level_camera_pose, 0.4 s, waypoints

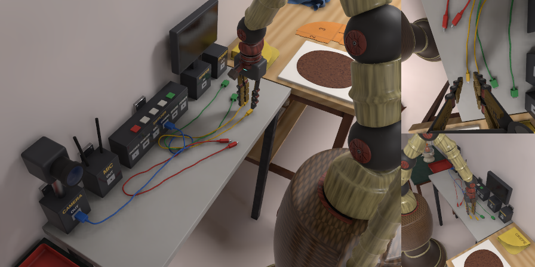R 159 847 998, 6 100 6, -75 1 66, 28. Base. Camera 910, 0 71 71, 100 0 0
R540712500506600506425501566028 B500500500

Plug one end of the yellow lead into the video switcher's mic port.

R540722499506600506425501566028
